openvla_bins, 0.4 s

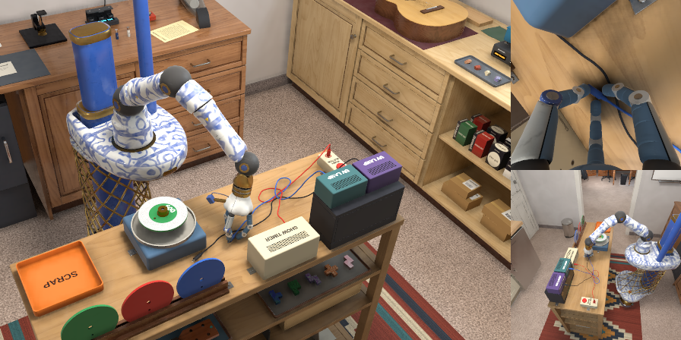R -73 206 1872, -19 90 40, 45 -29 85, 22, tips 0 -18 147, 16 10 147, -17 9 147. Base. Camera 1385, 5 -76 -64

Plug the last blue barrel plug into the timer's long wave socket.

127 128 127 128 128 128 41 128 128 128 128 128 128 128 128 128 128 128 128
